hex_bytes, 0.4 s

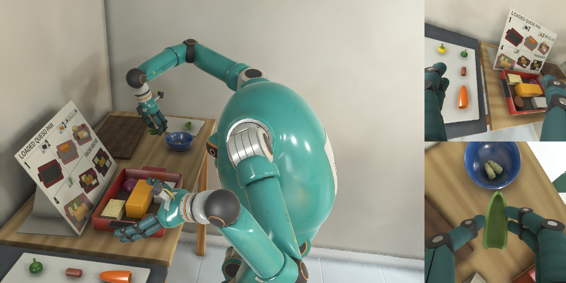R -191 700 1487, 27 94 21, 76 -7 -65, 25, tips 0 -21 145, 12 20 146, -12 22 146. L -149 570 788, -79 37 48, 32 -41 85, 126, tips 0 75 145, 12 -74 147, -12 -74 147. Base. Camera 824, 2 45 89, 100 -3 0

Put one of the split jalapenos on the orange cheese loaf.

476ADF6CF7257D2A5BEAA800800800800800800800800800800800800800800800000800800800800800800800800800800800800
